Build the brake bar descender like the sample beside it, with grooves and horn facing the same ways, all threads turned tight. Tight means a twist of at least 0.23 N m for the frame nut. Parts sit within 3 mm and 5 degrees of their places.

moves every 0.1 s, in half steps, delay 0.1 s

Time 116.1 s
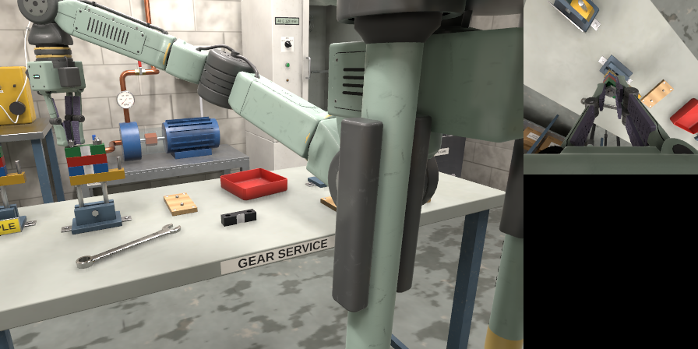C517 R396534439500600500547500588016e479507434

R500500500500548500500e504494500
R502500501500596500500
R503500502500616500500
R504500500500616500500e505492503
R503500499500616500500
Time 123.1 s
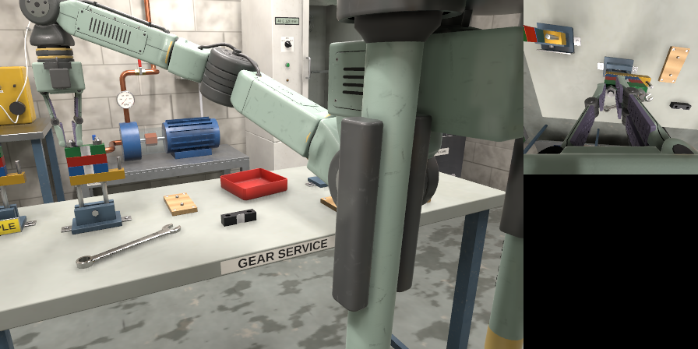C517 R396534439500600500591500540016e480507435

R503500499500618500500
R504500498500618500500e506490501
R502500497500618500500
R502500497500616500500
R500500496500616500500e505490499
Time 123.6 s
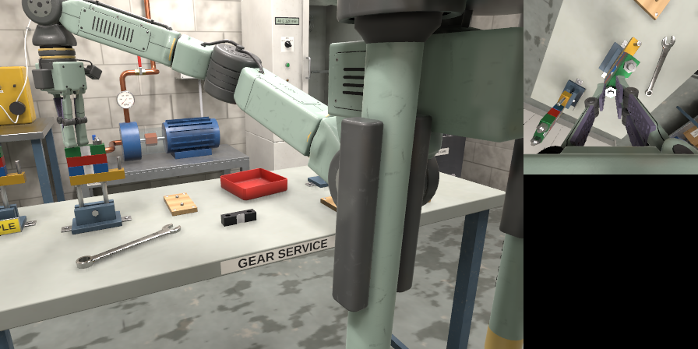C517 R397534439500600500578500437016e481505435

R500500496500618500500
R499500495500618500500
R499500495500618500500e502490497
R498500496500620500500
R496500495500616500500e504486493
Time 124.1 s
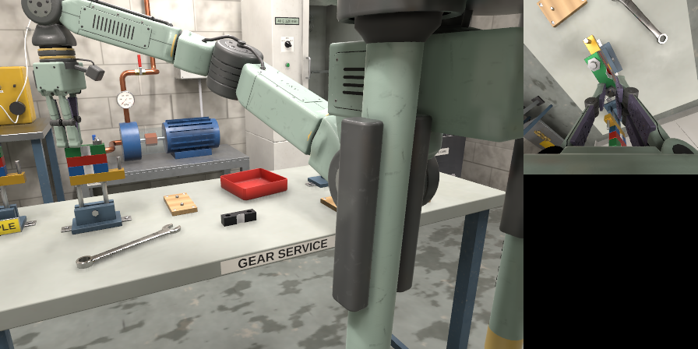C517 R398534438501600500470500405016e483503435

R495500497500618500500
R495500497502618501500
R494500499502620501500e501488494
R494500499500618500500
R494500499500618500500e501486491
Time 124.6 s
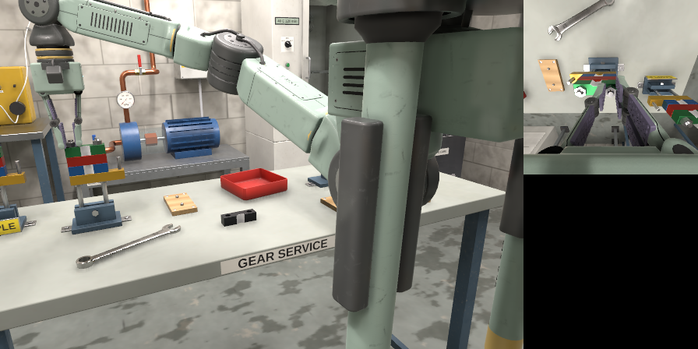C517 R397534437500600500404500472016e483500434

R495500501500618500500
R495500501502618501500
R496500502502618501500e501488491
R496500502500610500500
R498500503500570500500
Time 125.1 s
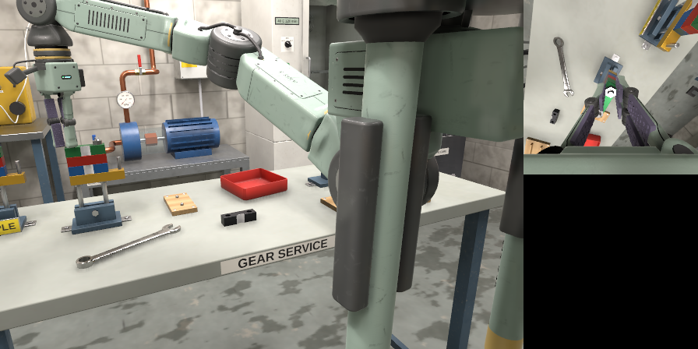C517 R396534438500600500437500578016e482497431

R499500502500528500511
hold
hold
R500500500
R500500500500492500500
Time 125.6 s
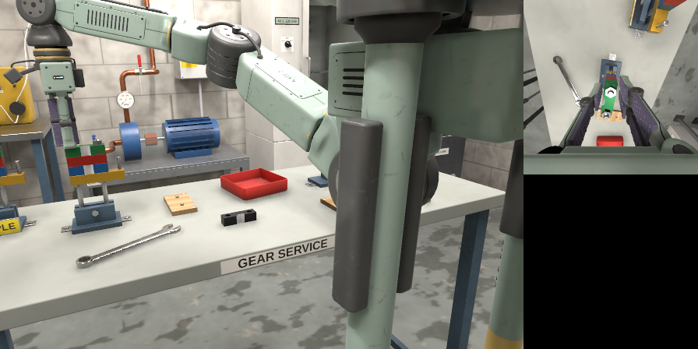C517 R396534438500600500447500585027e482497431

R501500498500452500500e503498502
R502500497500412500500
R504498498500392500500
R504500500500388500500e502510508
R504500500500388500500
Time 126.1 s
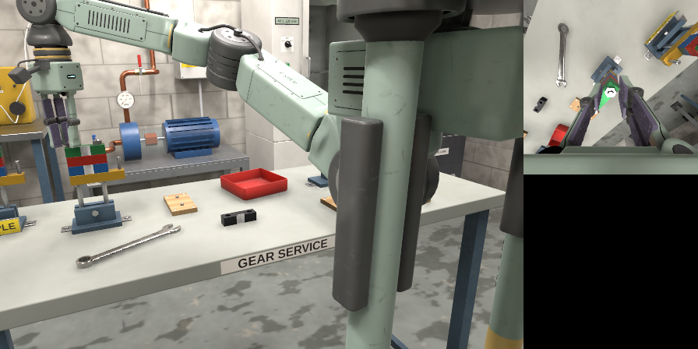C517 R396534437500600500406500535027e482498432

R503500499500386500500
R502502501500386500500e501508505
R503500502500390500500
R504498500500390500500
R503500502500388500500e500510504
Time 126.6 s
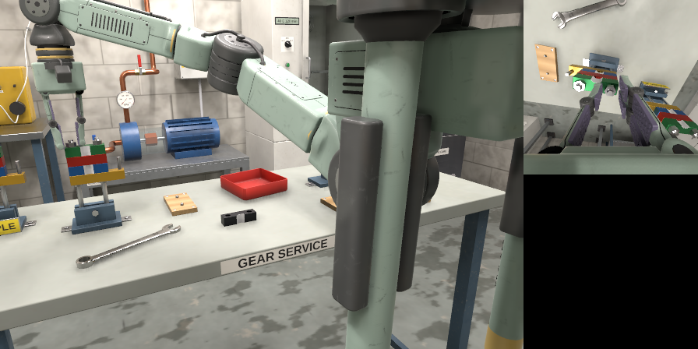C517 R397534438500600500430500429027e483501435

R502502504500388500500
R502500504500388500500e498508503
R500500504500388500500
R500500504500386500500e495506501
R498502503500386500500
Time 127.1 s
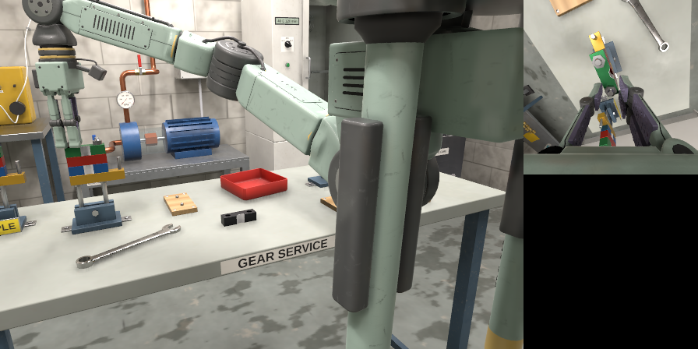C517 R397534439500600500527500404027e482504436

R498500503500388500500
R496500502500388500500e495506497
R496500502500388500500
R497498501502388501500
R496500500500396500500e497504498
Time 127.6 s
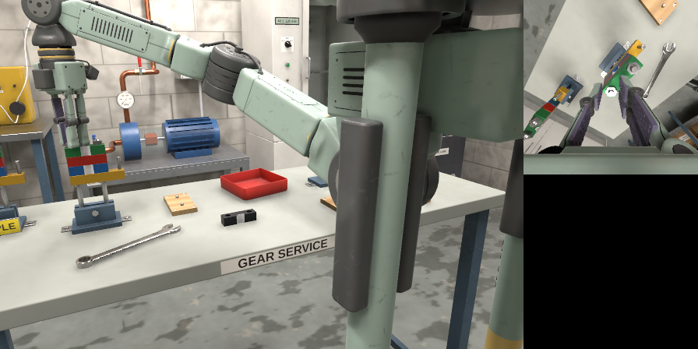C517 R397534439500600500597500475027e481506435

R497500501500434500500
R500500500500476500473
hold
hold
hold
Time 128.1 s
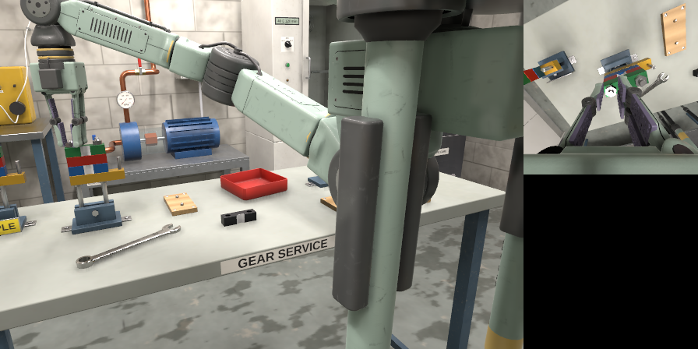C517 R396534439500600500600500504017e480506435

hold
hold
hold
hold
hold
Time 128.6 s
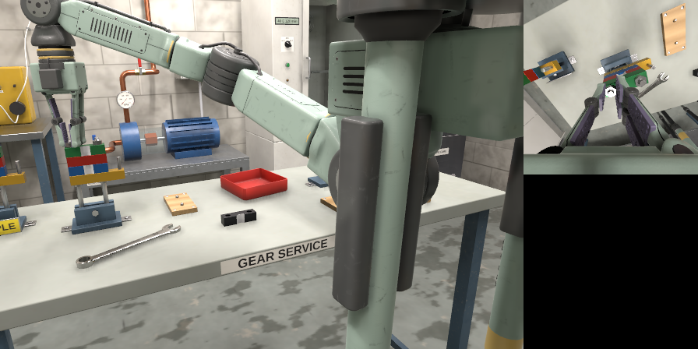C517 R396534439500600500600500504016e480506435

hold
R500500500500544500500
R503500499500590500500e506494501
R503500499500608500500
R501500498500606500500
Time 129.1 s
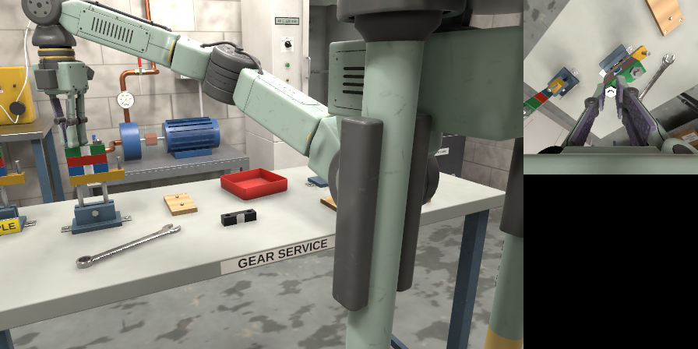C517 R397534439500600500593500462016e481506435

R502500497500606500500e504492500
R502500497500606500500
R500500496500606500500e504488498
R500500496500610500500
R498500496500608500500
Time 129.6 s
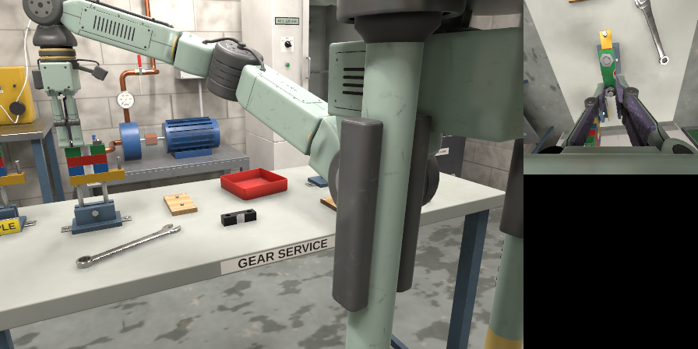C517 R398534439500600500518500402016e482504436

R498500496500606500500e502490497
R498500496500606500500
R498500496500608500500e503488495
R497500498500606500500
R495500497500606500500
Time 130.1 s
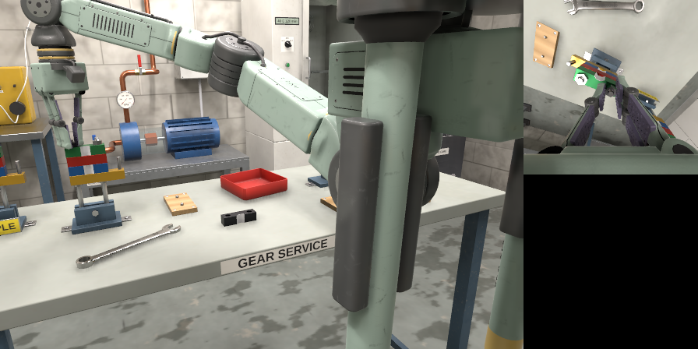C517 R397534438500600500421500439016e483501435

R495500497500610500500e500488493
R494500499500608500500
R496500500500608500500
R496500500500604500500e499488490
R496500500500590500500
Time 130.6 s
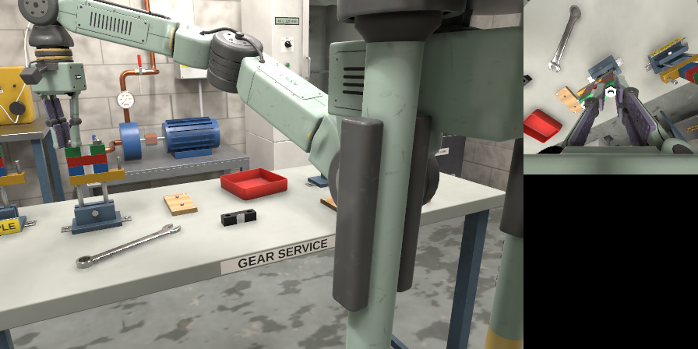C517 R396535438500600500406500534016e483498433

R497500501500572500500
R497500501500554500500
R497500501500538500500
R497500501500526500500
R498500499500520500500
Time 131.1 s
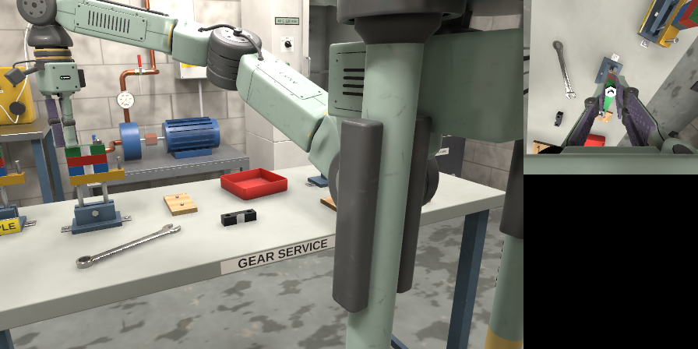C517 R396535438500600500430500572016e482498432

hold
hold
hold
R500500500500502500514
hold
hold
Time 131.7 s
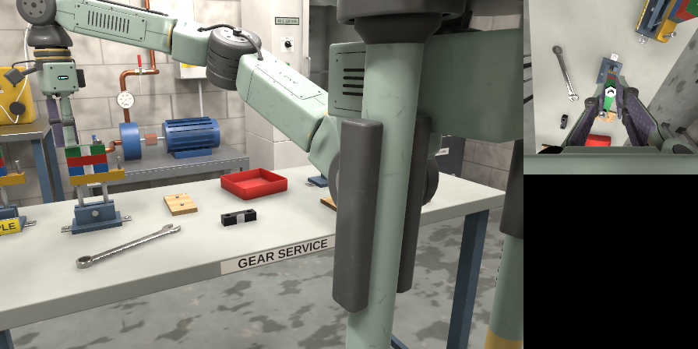C517 R396535438500600500434500575018e482498432

hold
hold
hold
hold
hold
R499480497501498503540e504484493
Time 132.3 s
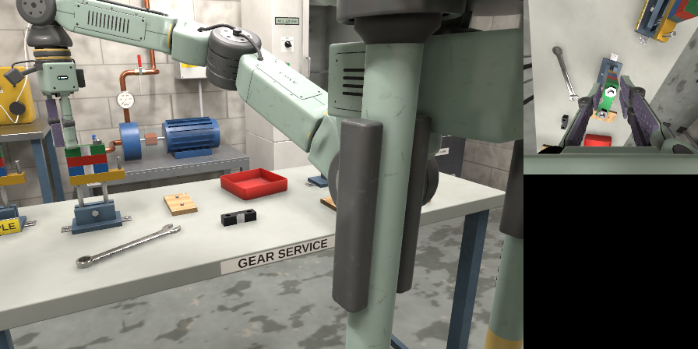C517 R396535438500600500434500575030e482498432

R501464494501492505540e509478494
R506466483508476514540e534490521
R512482472515458525540e557514556
R516490463519446530539e567532567
R516494458522440530500e562532556
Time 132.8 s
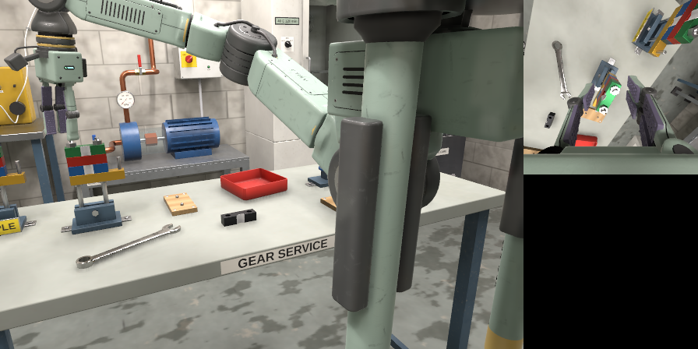C517 R397528433486599506420485558057e489496436

R518496452523434524500e543536545
R519496450526432516500e531532533
R518498452526438511500
R517500457524446507500
R518498459523448505500
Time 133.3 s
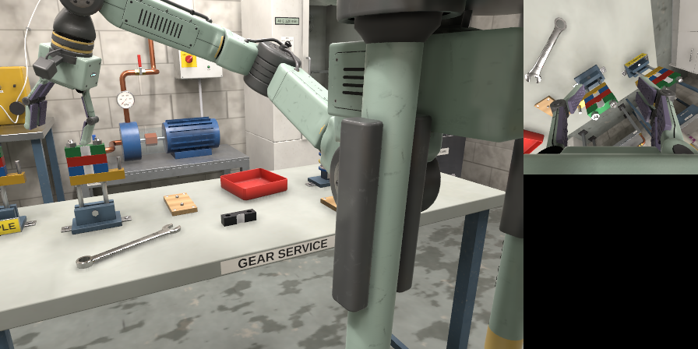C517 R403527420462591513408462494083e502504448

R516498463523452505500
R512500472518464504500e513500506
R508500479512474503500e511494502
R504500490507488500500e504496500
hold
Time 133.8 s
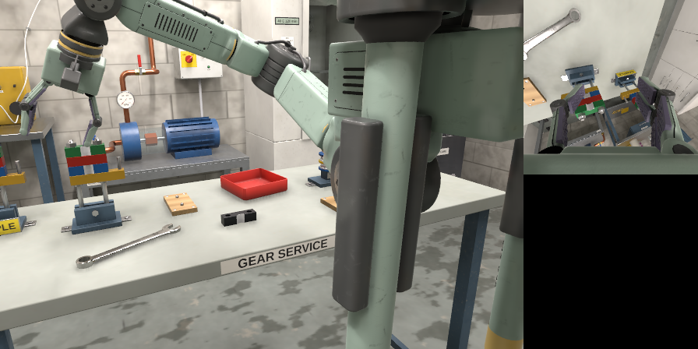C517 R406527413454588515416463461083e505504449

hold
R500500500
hold
hold
hold
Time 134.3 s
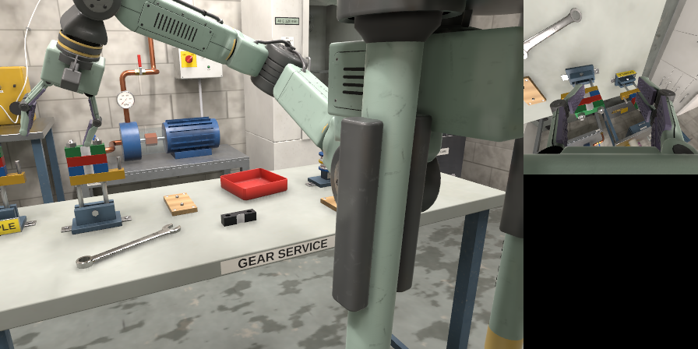C517 R405527413455588515415463461083e505504449

hold
hold
hold
hold
hold
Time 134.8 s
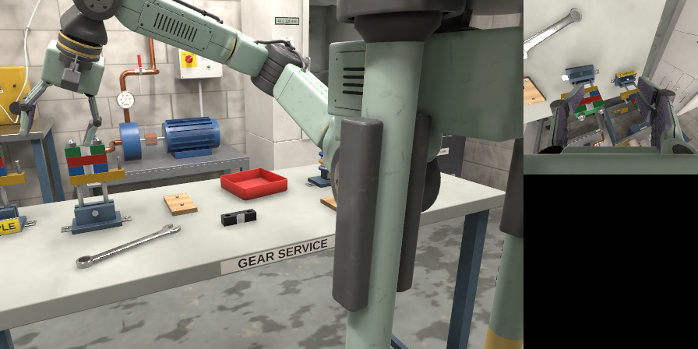C517 R405527413455588515415463461083e505504449

done
